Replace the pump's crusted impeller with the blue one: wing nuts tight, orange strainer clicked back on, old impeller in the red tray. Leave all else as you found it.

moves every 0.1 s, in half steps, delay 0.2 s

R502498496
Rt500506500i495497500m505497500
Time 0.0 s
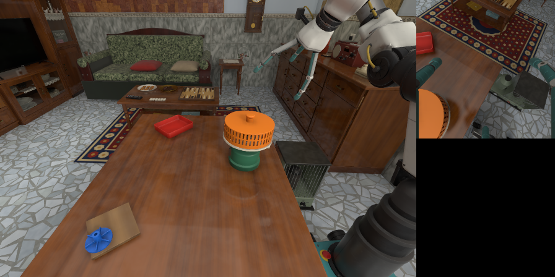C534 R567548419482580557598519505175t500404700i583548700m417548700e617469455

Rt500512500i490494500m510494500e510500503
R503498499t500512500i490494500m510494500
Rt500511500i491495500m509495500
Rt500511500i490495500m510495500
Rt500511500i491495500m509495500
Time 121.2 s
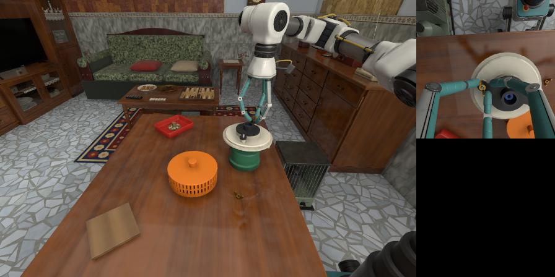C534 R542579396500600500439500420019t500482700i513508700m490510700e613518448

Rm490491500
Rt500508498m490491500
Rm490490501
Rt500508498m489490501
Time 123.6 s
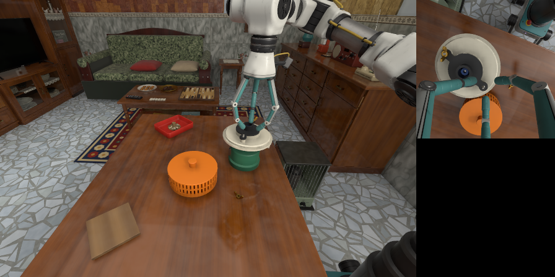C534 R534572372500600501479501402037t500475699i522513700m479513700e593503438

R471566395499456502500
R477592420499456502500
R484610441499458502500e441538467
R491620464497462501500e455548478
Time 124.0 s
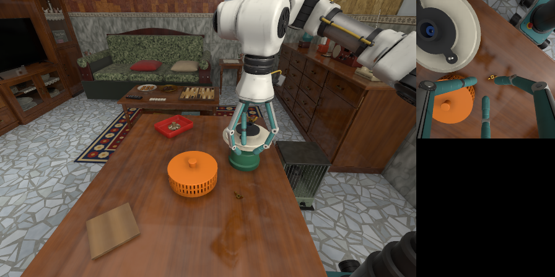C534 R528578351500600501506501400038t500475699i522513700m479513700e575499425

R497622479497470501500
R499606488500480500500
R501580494
R502544496499496502500
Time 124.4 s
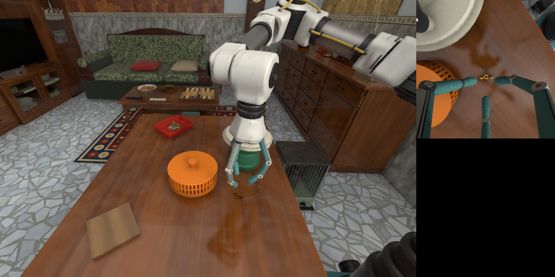C534 R525602343500600500531500405038t500475699i522513700m479513700e565506420

R503518499
hold
hold
hold
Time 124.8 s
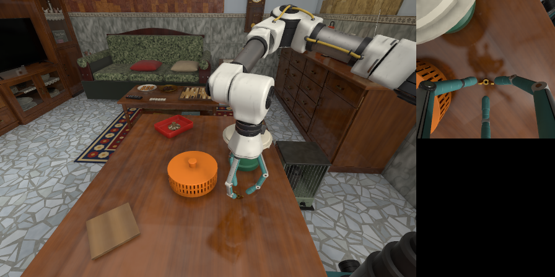C534 R525610343500600500534500406038t500475699i522513700m479513700e563511419

R504516497t500505500i496497500m504498500
R504532497t500505499i493495498m507495498
R504538497t500501500i498499500m502499500
R501530498t500503499i496498499m504497499
Rt500511497i488493496m512493496
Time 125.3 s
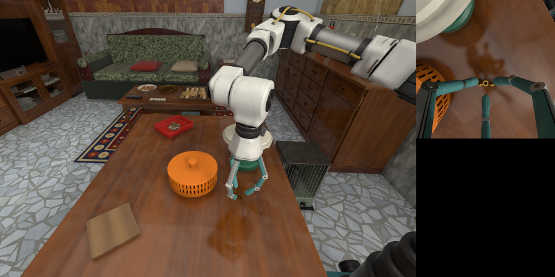C534 R525612343500600500534500406032t500478699i520511700m481512700e562512419

Rt500502499i497498499m503498499
R501500498t500497502i505503502m495503502
Rt500493503i508506503m492505503
Rt500497502i505503502
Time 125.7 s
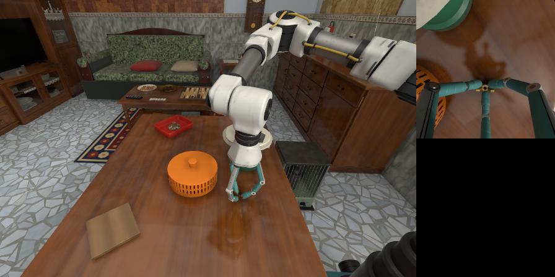C534 R525617343500600500534500406013t500485697i510505697m489506697e561514419

Rt500501501i499499501m501500501
Rt500505500i497498500m504498500
Rt500506500i496497500
Rt500506500i495497500m505497500
